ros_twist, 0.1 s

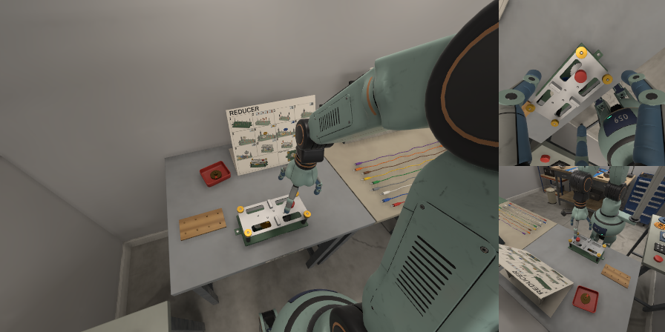R 368 -13 174, 0 0 -100, -92 -38 0, 132, tips 0 -75 148, 63 37 148, -64 37 148. Base. Camera 46 197 715, 65 -11 -76, -17 -99 0

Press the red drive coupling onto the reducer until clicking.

twist: {linear: {x: -0.094, y: 0.003, z: 0.118}, angular: {x: 0.00, y: 0.00, z: 0.00}}
gripper: {position: 0.142}
thumb: {thumb_x: 0.000, thumb_y: 0.000, thumb_z: 0.000}
index: {index_x: 0.000, index_y: 0.000, index_z: 0.000}
middle: {middle_x: 0.000, middle_y: 0.000, middle_z: 0.000}
cmd_vel: {linear: {x: 0.000, y: 0.000}, angular: {z: 0.00}}
